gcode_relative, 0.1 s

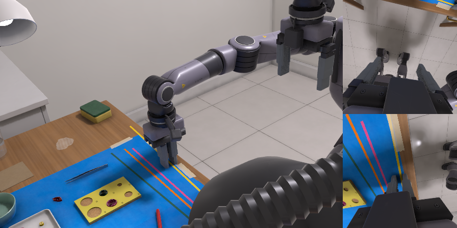R 631 -271 762, -1 0 -100, -100 5 1, 16. L 400 -48 998, 0 0 -100, 0 -100 0, 94. Camera 1033 443 1385, -44 -74 -51, -82 57 -11

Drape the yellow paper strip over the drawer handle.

T1 G91 G1 X0.0 Y0.0 Z0.0 A-0.1 B-0.2 C0.0 S0.0
